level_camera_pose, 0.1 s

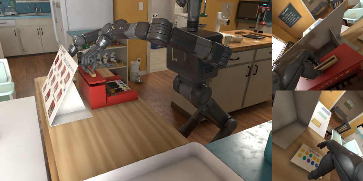R -458 490 1344, 0 100 0, -89 0 -45, 96, tips 15 -9 124, 23 103 125, 6 103 125, -10 40 66, -22 39 60. L -244 376 1077, -8 100 -3, 89 8 45, 17, tips 14 -30 126, 22 -62 128, 3 -62 128, -10 -40 66, -22 -39 59. Base. Camera 1416, 0 42 91, 100 -1 0
R385623586500600500411500455096t500500500i500500500m500500500r500500500l500500500 L439594519492600497589508545017t500500500i500500500m500500500r500500500l500500500 B500500500

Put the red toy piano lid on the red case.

R386623586 L439595519493600497589508544001t499481495i499509498m501512496
